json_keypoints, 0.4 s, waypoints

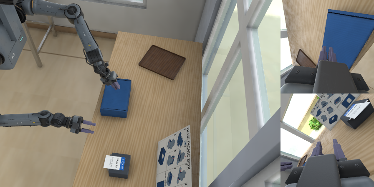R 542 -310 921, 99 -8 -13, -15 -76 -64, 36. L 647 -23 962, 48 -1 -88, -88 1 -48, 8. Base. Camera 821 -1009 2324, -1 57 -82, 100 8 4
{"right": {"points": [423.2, -299.6, 936.4, 545.9, -288.3, 938.5, 537.5, -331.0, 902.8]}, "left": {"points": [590.3, -22.4, 1068.0, 634.8, -23.3, 955.7, 659.9, -23.6, 969.2]}, "base": [0.0, 0.0, 0.000]}

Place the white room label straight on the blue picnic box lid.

{"right": {"points": [425.2, -355.1, 940.9, 548.3, -349.3, 942.1, 537.4, -379.3, 895.8]}, "left": {"points": [607.4, -30.6, 1075.2, 654.7, -31.3, 963.9, 680.0, -31.6, 978.5]}}
